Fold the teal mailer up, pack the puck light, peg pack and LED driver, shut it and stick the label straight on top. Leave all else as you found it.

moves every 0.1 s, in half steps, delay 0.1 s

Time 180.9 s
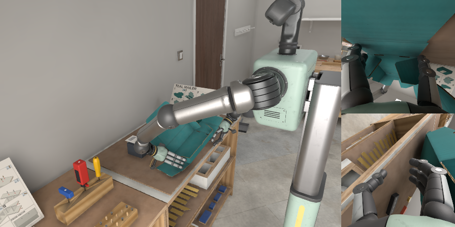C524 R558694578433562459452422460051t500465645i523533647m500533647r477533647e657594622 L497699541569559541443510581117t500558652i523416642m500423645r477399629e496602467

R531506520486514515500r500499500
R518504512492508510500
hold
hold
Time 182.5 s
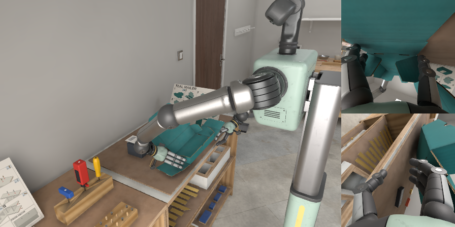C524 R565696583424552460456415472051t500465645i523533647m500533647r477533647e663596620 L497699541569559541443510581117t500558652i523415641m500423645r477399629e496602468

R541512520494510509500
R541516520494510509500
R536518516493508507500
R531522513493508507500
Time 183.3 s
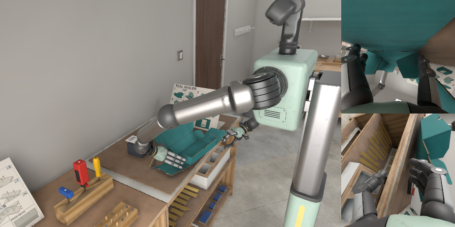C524 R580706590415539464465408485051t500465645i523533647m500533647r477533647e667604616 L497699541569559541443510581117t500558652i523415641m500423645r477399629e496602468

R521536495498502504500
R516534491498502504500
R517532486
R522522472500500500500
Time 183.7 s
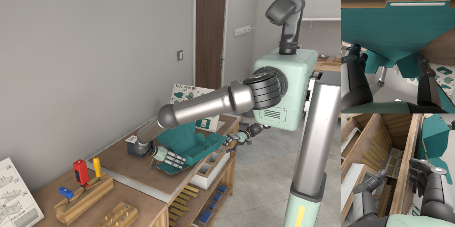C524 R584714590413535465468406487051t500465645i523533647m500533647r477533647e666613611 L497699541569559541443510581117t500558652i523415641m500423645r477399629e496602468

R526506460503496498500e500500500
R527490452508492494500e500476514
R520472452514484492500e504454527
R510454459526474492500r500501500
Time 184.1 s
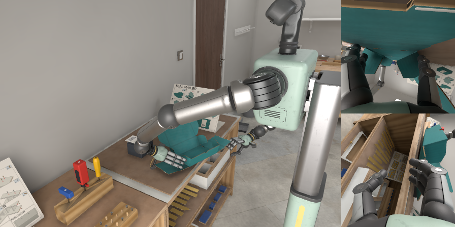C524 R589715581416538463466408482051t500465645i523533647m500533647r477532647e667613611 L497699541569559541443510581117t500558652i523415641m500423645r477399629e496602468

R499434467539462490500
R492424471546454489500e534400525
R486420470549452490500 Lr500500501
R479424466551450489500 Lr500504504
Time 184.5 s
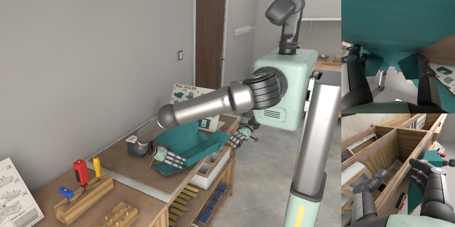C524 R589701574431557455470421447051t500465645i523533647m500533647r477533647e671595618 L497699541570559541443510581117t500558652i523415641m500423645r477398629e496602468

R465436464550450487500 Lr500501502
R454446462550450487500 Lr500501500
R445452460551450489500 Lr500498499
R441456458551450489500
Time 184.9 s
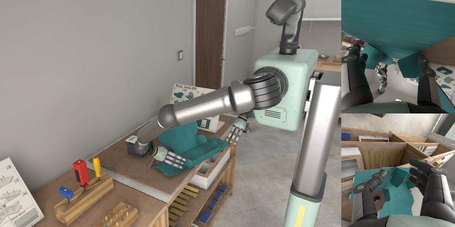C524 R581689566453578460490450414051t500465645i523533647m500533647r477533647e671585620 L497699541569559541443510581117t500558652i523415641m500423645r477400631e496602468

R442456455551452489500e344496529
R443460457551454489500e309480520
R445466460549454490500e287472493
R448476461548456488500
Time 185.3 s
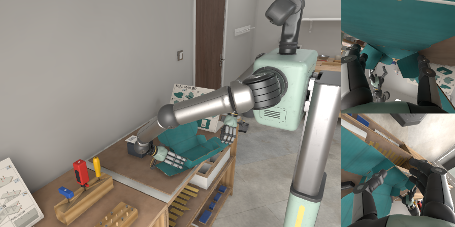C524 R569681558471593479521485404051t500465645i523533647m500533647r477533647e641584626 L497699542569559541443510581117t500558652i523415641m500423645r477398630e496602468

R452490463548458488500
R453502465547458491500
R456510465547456491500
R458512468546458489500
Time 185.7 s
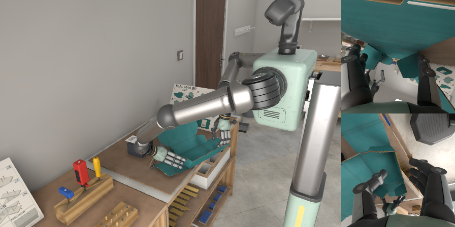C524 R559679552481598505552514416051t500465645i523533647m500533647r477533647e597579614 L497699541569559541443510581117t500558652i523415641m500423645r477398630e496602467

R475508478530476494500
R492502489
hold
hold
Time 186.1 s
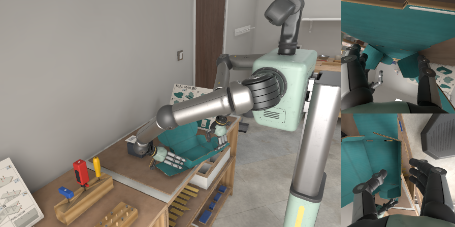C524 R554681548483597520564526428051t500465645i523533647m500533647r477533647e576578597 L497699541569559542443510581117t500558652i523415641m500423645r477398630e496602467

hold
hold
Lt500526488i500502500m500494497r500519512
Li500497497m500491494r500514509
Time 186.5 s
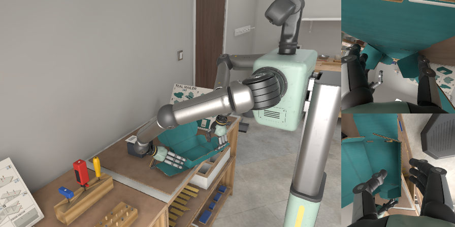C524 R554681548483597520564526428051t500465645i523533647m500533647r477533647e576578597 L497699541569559541443510581117t500558652i523415641m500423645r477398630e496602467

Lt500531484i500494495m500490494r500506503
Lt500524485i500492494m500490493r500496496
Lt500518487i500489492m500487491r500491493
Lt500516486i500488491m500485490r500489492
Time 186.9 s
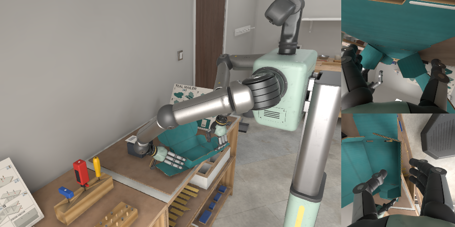C524 R554681548483597520564526428051t500465645i523533647m500533647r477533647e576578597 L497699541569559541443510581126t500589637i523410637m500412638r477408636e496602467

Li500490493m500489493
Lm500493495r500494496
Li500497498
R495504506490502490500t500496500i500504500m500503500r500504500e515486518 L504498499
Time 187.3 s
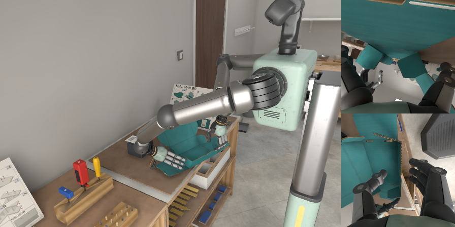C524 R554681548483597520564526428051t500465645i523533647m500533647r477533647e576578597 L497699541569559541443510581126t500601626i523398629m500399629r477398629e496602467

R480512514472504474500t500493500i500508500m500507500r500507500e542484546 L509498499500498503500
R469516519459506466500t500490500i500511500m500510500r500510500 L510498498500496503500
R468522517457508467500t500488500i500512500m500512500r500511500 L510498498501496502500
R475530513464506474500i500509500r500509500 L512498496501496502500
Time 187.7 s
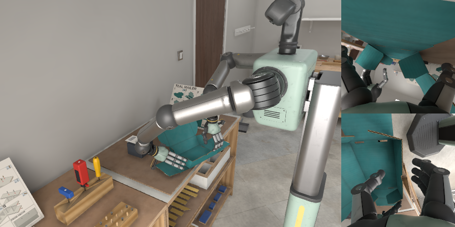C524 R550684551503600498564497423064t500458645i523541647m500541647r477541647e583577604 L498699541568560543441509580126t500602625i523398628m500399629r477397628e495601465

R485540506476502483500 L512498496501498504500
R491544504485500489500 L511498495501498504500
R495544503491500494500 L511496495501496502500
R497540502496500498500 L510496498501496502500
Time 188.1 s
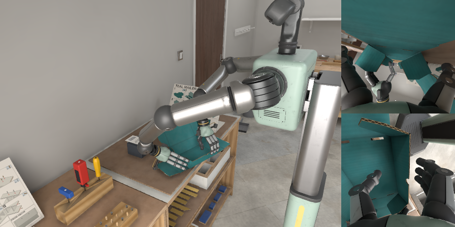C524 R546693552516597481561476424078t500451645i523548647m500547647r477547647e585584604 L500700540565561545439507579126t500602625i523398628m500399629r477397628e494600461

R498536504 L510498498
R501530504500500500500 L510498498501498502500
R501520502
R503512498
